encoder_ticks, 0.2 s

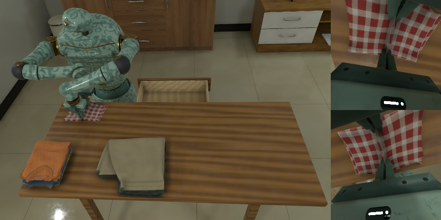R joints 120 13 -97 118 116 -101 141, 460 0 789, 19 0 -98, -8 -100 -1, 3. L joints 126 8 -109 84 -96 92 40, 548 -5 787, -10 0 -100, 7 100 -1, 3. Torso joints 117. Base. Camera 1543 599 1827, -70 -9 -70, -7 100 -7
3414,2196,940,3385,3363,894,3650,3,3477,2134,813,3009,961,3092,2499,3,117,0,0,2048

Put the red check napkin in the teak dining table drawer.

3460,2199,959,3379,3423,886,3639,0,3511,2134,825,2999,979,3127,2473,1,117,0,0,2048
